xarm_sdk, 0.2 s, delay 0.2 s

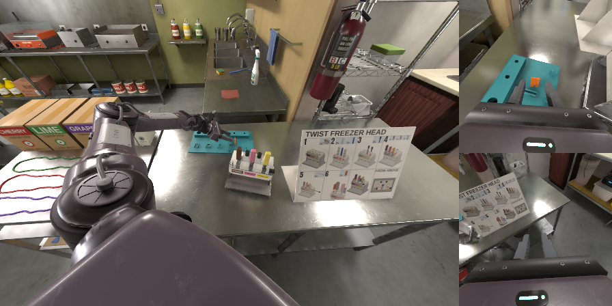R 431 -445 406, 74 20 -64, 25 -97 0, 24. L 602 477 78, 65 -50 -57, -61 -79 0, 41. Base. Head 41 47. Camera 115 54 640, 51 45 -73, 65 -76 0
right.set_servo_cartesian([431.4, -444.8, 406.4, -179.6, -49.8, 14.4])
right.set_gripper_position(187)
left.set_servo_cartesian([601.6, 477.1, 77.7, 179.8, -55.0, -37.2])
left.set_gripper_position(318)
base.move(0.0, 0.0, 0.0)
head.move(40.9, 47.0)

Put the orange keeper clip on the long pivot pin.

right.set_servo_cartesian([431.4, -444.9, 406.4, -179.6, -49.8, 14.4])
left.set_servo_cartesian([616.3, 466.0, 61.9, 179.6, -55.0, -37.6])
left.set_gripper_position(307)
head.move(40.8, 47.0)
